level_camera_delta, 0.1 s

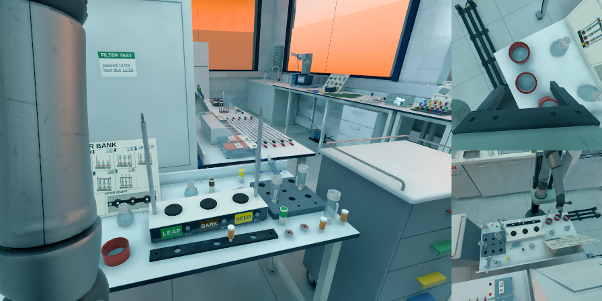R -439 412 471, -35 94 3, 10 0 100, 98. Base. Camera 569, 0 36 93, 100 -1 0

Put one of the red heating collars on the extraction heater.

R453533498500495500500 B500500500
